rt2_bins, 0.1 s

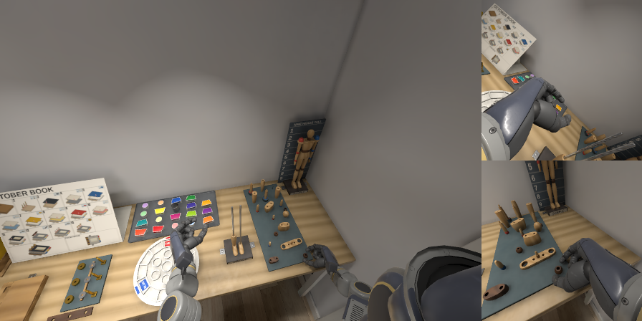R 339 -348 824, 43 51 -74, 76 -64 0, 17, tips 16 24 125, 15 70 125, 6 43 74, -10 40 66, -22 39 60. L 428 49 1078, 72 -61 -34, -65 -76 0, 17, tips 15 -24 124, 15 -69 126, 6 -43 75, -10 -40 66, -22 -39 60. Base. Camera 112 -18 1634, 71 -16 -69, -21 -98 0

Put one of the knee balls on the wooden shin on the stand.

0 128 128 128 128 128 128 208 128 128 128 128 128 128 128 128 128 128 128 128 128 128 128 128 128 128 128 128 128 210 128 128 128 128 128 128 128 128 128 128 128 128 128 128 128 128 128 128
